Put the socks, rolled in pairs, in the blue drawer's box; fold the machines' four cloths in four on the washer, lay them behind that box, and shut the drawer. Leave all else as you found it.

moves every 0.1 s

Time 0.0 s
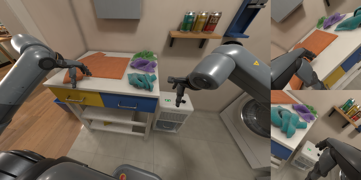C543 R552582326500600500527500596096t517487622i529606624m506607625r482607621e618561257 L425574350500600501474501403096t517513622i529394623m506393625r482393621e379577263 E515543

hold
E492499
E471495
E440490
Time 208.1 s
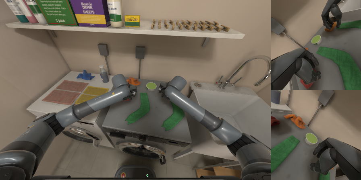C545 R552631365500600500499500600027t517526623i526569624m506569624r485569621e603597266 L493629357496600493453492412020t517469622i525433624m506433624r485431621e410593286 E500546

R527500500t500499500 L521498470502509499500t499506501i500498500m500498500
R527501500 L524500473502508499500t500505501i500499500m500499500
R526502501 L527502475501507499500
R524503501 L529504477501506499500
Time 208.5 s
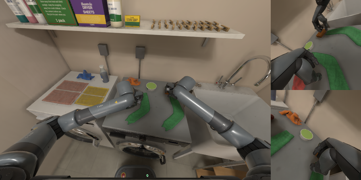C545 R565631365500600500498500600028t517525623i526569624m506569624r485569621e607595261 L505629343497600497442496419027t517475624i526431625m506431624r485431621e411596285 E500546

R522504501 L531505479501506499500
R518506501 L532505479500506499500
R515507503 L532505480500505499500
R513509503 L532506480501505499500
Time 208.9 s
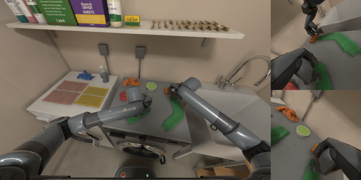C545 R573634365500600500498500600028t517525623i526569624m506569624r485569621e610594259 L519631334498600498435497424028t517475624i526431625m506431624r485431621e419599286 E500546

R511511503 L532506480501505499500
R509511503 L532505480501505499500
R508512503 L532505480501505499500e521502505
R508511504 L532506480501505499500
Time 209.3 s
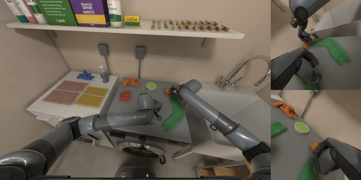C545 R577640367500600500498500600028t517525623i526569624m506569624r485569621e609594258 L533634325499600499429499429028t517475624i526431625m506431624r485431621e428602287 E500546

R508511504 L532506480500505499500
R507511503 L530508482500505499500
R506511502 L529510483501505500500
R506510502 L526512484501503500500
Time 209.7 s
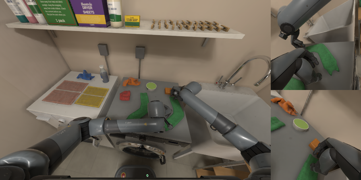C545 R580644368500600500498500600028t517525623i526569624m506569624r485569621e609595258 L546638317499600500424500435028t517475624i526431625m506431624r485431621e438603288 E500546

R505510502 L523514486500502499500
R503510502 L519517489500502499500
R501508501 L516517492
R501508501 L512515494500501500500
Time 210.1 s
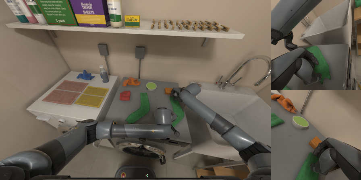C545 R581648369500600500498500600028t517525623i526569624m506569624r485569621e608596258 L554644313500600500423500436028t517475624i526431625m506431624r485431621e445606286 E500546

R501508500 L507514496
R500508500 L504513498
R500507500 L501511499
R500504500 L500506499
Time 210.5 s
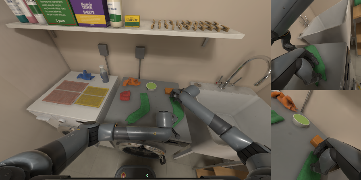C545 R581652369500600500498500600028t517525623i526569624m506569624r485569621e607597258 L556650312500600500423500436028t517475624i526431625m506431624r485431621e447607284 E500546

hold
L500500500
hold
L500500500
R500502500 L501501500
R500503500 L501503501
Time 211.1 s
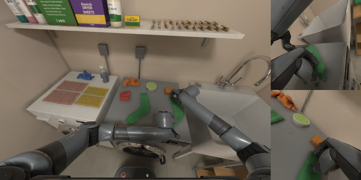C545 R582653369500600500498500600028t517525623i526569624m506569624r485569621e607598258 L556651312500600500423500436028t517475624i526431625m506431624r485431621e447607284 E500546

R500504500 L501504501
R499504500 L501504501
R499504500 L502504501
R500504500 L501504501
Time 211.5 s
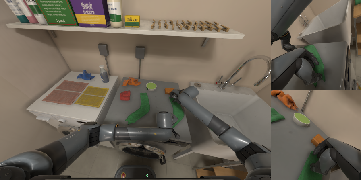C545 R581654369500600500498500600028t516525623i526569624m506569624r485569621e606598258 L557652313500600500423500436027t517475624i525432625m506431624r485431621e448607284 E500546

hold
hold
R500503499r500496500 L501503502t500497499i500501500r500505500
R500503498t501508499i500496500m500498500r500495500 L502503502t500491498i500504499m500501500r501506500
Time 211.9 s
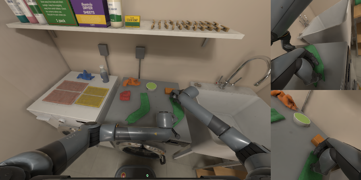C545 R581654369500600500498500600027t516525623i526569624m506569624r486567621e606598258 L557652313500600500423501437025t517474623i525433624m506432624r486433621e449607284 E500546

R501503497t502515497i499492499m500496499 L502503502t501484496i499507498m500503499
R501503497t502519495i499490498m500494499 L501503502t502482495i499508498m500504499
R501503497t502516495i499491497m500494498r500497500 L501502502i499507498m500504499
R500502497t501510497i499493498m500495499r500496500 L501502502t501492498i500505499m500503500r500502500
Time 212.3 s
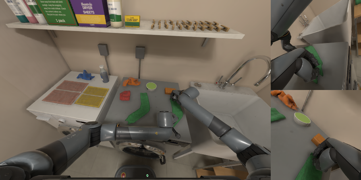C545 R581654368500600500498500600001t518543619i525559622m506563623r486563621e607598257 L558653314500600500423500436002t519457619i525440622m506437623r486437621e449607284 E500546

R500501497m500496500 L501501502t500496499i500504499m500503500r500503500
R500501497i500496499r500497500 L501501502t500496499
R500501497t500505499i500495499m500497500r500497500 L502501502t500495499i500505499m500502500r500503500
R501501497i500494499 L502501502m500502500
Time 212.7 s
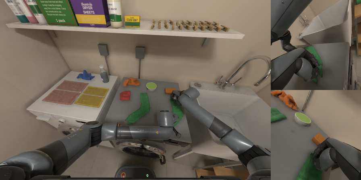C545 R581654366500600500498500600000t518544619i525559623m506560623r486560621e607598256 L559653315500600500423500437000t518456619i525441622m506439622r486440621e450607284 E500546

R501501498t500506498m500498499r500498500 L502501502t500494498i500506499m500502500r500502500
R500502498t501507498i499493498m500497500r500498500 L502501502m500502500r500502500
Rr500498500 Lt501493498i499506499m500502500
Ri499493498 Lr500502500
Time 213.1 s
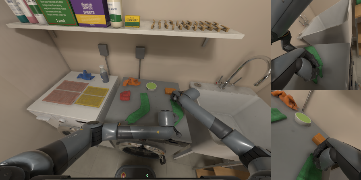C545 R581654366500600500498500600000t518545620i525558623m506558623r487557621e608598256 L560652315500600500423500437000t518457620i524442623m506442623r486442621e451606285 E500546

Rt501508497i499492498m500497499r500498500 Lt501492497i499507498m500502500
Lt501491497m500503500r500502500
Rt501509497i499491497m500497499r500498500 Li499508498
Rm500497499 Lr500502500
Lt501490496m500502499
Ri499491497m500496499r500499499 Lt502489496i499508497m500503499r500502500
R500501500t501510496
R500496499 L499497501
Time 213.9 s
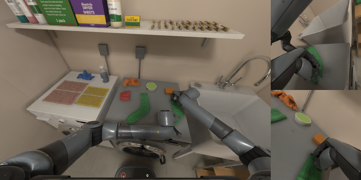C545 R581654366500600500498500600000t517544621i524558624m506557624r487554621e608598256 L560652315500600500423500437000t517457621i524443624m506444623r487446621e451606285 E500546

R499491500i499490497r500499500 L498491501i499509497e497496506
R498487501e505494502 L498487501t502489496
R498485500 L498485500m500503499
R497485500m500496498r500499500 L498485500t502488495r500501500
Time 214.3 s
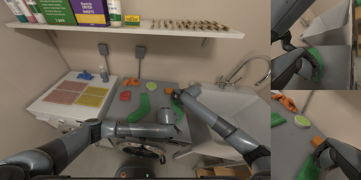C545 R581648365500600500498500600000t517544621i524557624m506557624r487553621e609596256 L559646315500600500423500436000t517456621i524443624m506444623r487446621e450605286 E500546

R498486500t502511495i499490496 L498486500i499510496
R498486500 L498487501
R498486501 L498486501
R498486501 L498486500
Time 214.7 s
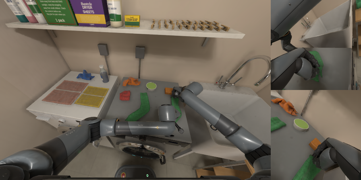C545 R580642366500600500498500600000t517544621i524557624m506556624r487552621e610594256 L558640315500600500423500436000t517456621i524443624m506444623r487447621e449603288 E500546

R498487500 L498487500
R499492499 L499492500
hold
L500500500
hold
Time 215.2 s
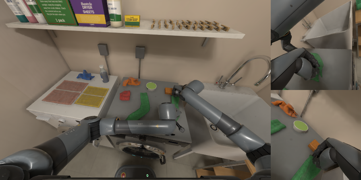C545 R579639366500600500498500600000t517544621i524557624m506556624r487552621e611593257 L557637315500600500423500436000t517456621i524443624m506444623r487447621e449603288 E500546

hold
R500500500
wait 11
R490493502 L490493502
R480487504 L480487504
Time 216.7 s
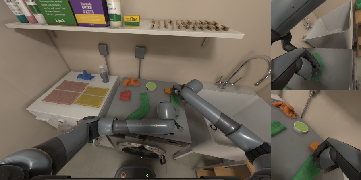C545 R576637366500600500498500600000t517544621i524557624m506556624r487552621e610593258 L554635316500600500423500436000t517456621i524443624m506444623r487447621e447603289 E500546

R474487504 L474488504
R472491505 L472491505
R471494505 L472495505
R471497505 L472498505e472497498
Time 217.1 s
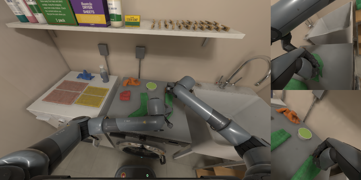C545 R565634369500600500499500600000t517544621i524557624m506556624r487552621e606595263 L543632318500600500423500436000t517456621i524443624m506444623r487447621e437603288 E500546

R471499505 L471499506
R470500505 L470499506
R469500505 L469500505
R469500506 L470500505
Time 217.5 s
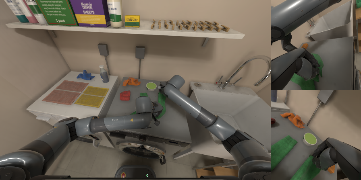C545 R551634371500600500499500600000t517544621i524557624m506556624r487552621e600598269 L529632321500600500423500436000t517456621i524443624m506444623r487447621e425602286 E500546

R470500505 L470500505
R471500505 L470500505
R471500505 L470501506
R471500505 L471501506
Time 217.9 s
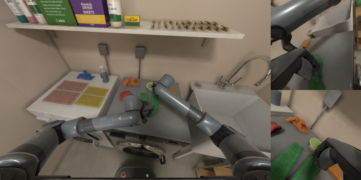C545 R538634374500600500499500600000t517544621i524557624m506556624r487552621e592600276 L516632323500600500423500436000t517456621i524443624m506444623r487447621e413600282 E500546

R473501505 L474501505
R476502504e486499512 L476502504
R480505503 L480505503
R484506503 L484506503
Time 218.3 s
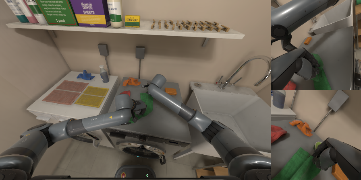C545 R528636375500600500499500600000t517544621i524557624m506556624r487552621e586600281 L506634325500600500423500437000t517456621i524443624m506444623r487447621e405598278 E500546

R486507502 L487507503
R489507502 L489507502
R494504501 L493505500
hold
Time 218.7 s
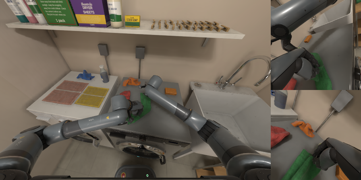C545 R525638376500600500499500600000t517544621i524557624m506556624r487552621e582601282 L502636326500600500423500436000t517456621i524443624m506444623r487447621e401597275 E500546

hold
hold
R500500500
hold
R499503500 L499502501
